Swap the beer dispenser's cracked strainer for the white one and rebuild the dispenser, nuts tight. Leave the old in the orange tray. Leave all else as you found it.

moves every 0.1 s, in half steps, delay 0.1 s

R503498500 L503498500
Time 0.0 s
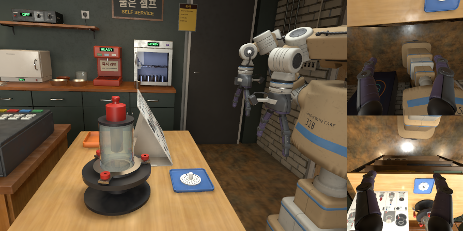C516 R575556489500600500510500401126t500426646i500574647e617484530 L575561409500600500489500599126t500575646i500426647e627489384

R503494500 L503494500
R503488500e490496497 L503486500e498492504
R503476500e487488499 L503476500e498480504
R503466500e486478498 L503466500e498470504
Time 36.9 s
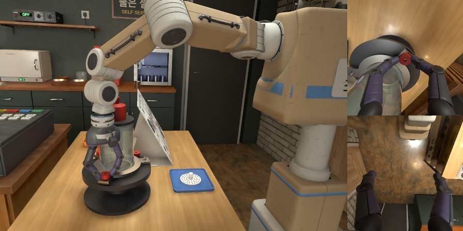C516 R647501533500600500401500487126t500426646i500574647e687434495 L454586398500600500419500441024t500521646i500480647e497483384

hold
Li500498500
Lt500501500
L503496500501520502500
L503494505505556504500
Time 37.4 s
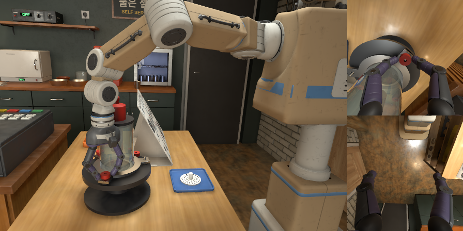C516 R647501533500600500401500487126t500426646i500574647e687434495 L454586398500600500418500442030t500523646i500477647e497483384

L505494507510584503500
L506494508510590503500
L515496507507570503500
L531496503504536502500e512492486
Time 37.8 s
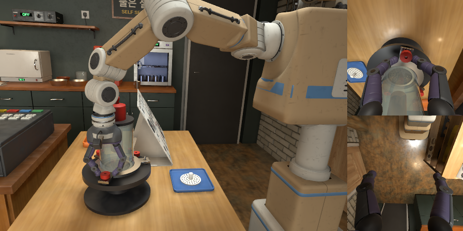C516 R647501533500600500401500487126t500426646i500574647e687434495 L455585399500600505400500496030t500524646i500477647e497479385

L535496490498510501500e516496481
L524496476490500500500e505496494
L517496461487498499500t500493499
L519498450t500488498
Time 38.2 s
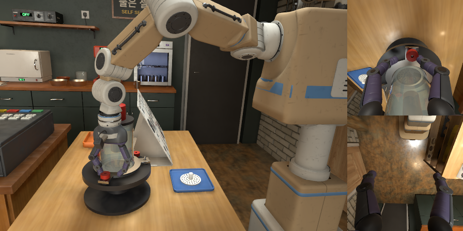C516 R647501533500600500401500487126t500426646i500574647e687434494 L458585398499600503400499507041t500535648i500477647e499477383

L498498465t500484497
L450498498499498498500t500482496
L432498528502498499500t500489497
L459498536504498499500t500499500
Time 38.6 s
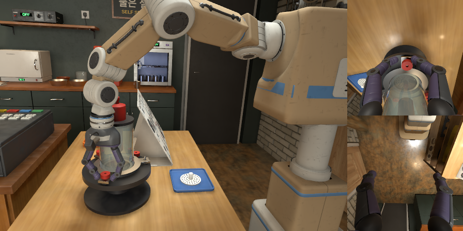C516 R648501532500600500401500487126t500426646i500574647e687434495 L453585394500600501400500506026t500519645i500477647e497478385

L484498536513500501500t500505502
L487498541523500501500t500506502i500509499
L511498526518498502500i500514498
L560498495500498503500t500502500i500516497
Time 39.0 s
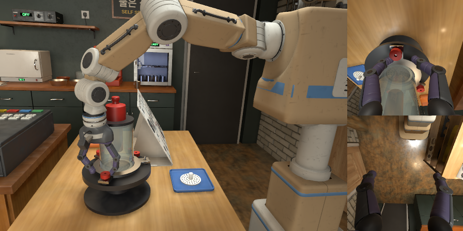C516 R647501533500600500401500487126t500426646i500574647e687434495 L449585402501599511400500506038t500523646i500468648e494481389

L575496474485498503500
L548494467481500501500i500501500e516486484
L520496459484500499500i500497501
L519498450t500489498i500496501
